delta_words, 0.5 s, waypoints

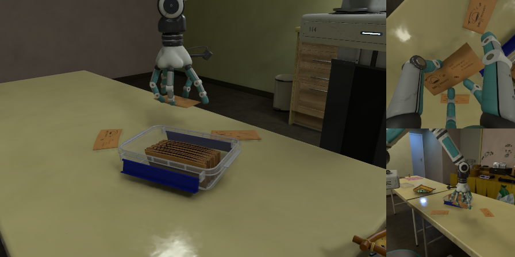R -59 250 860, 0 100 0, -70 0 -71, 60, tips 0 -38 146, 92 -30 144, 21 31 146, -21 32 146, -89 -29 145. Camera 357, -1 38 92, 100 3 0

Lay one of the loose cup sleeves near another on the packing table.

R left 71 down 53 away 72 tipaway 0 close 15t500506499i500500500m498495499r502495499l500500500
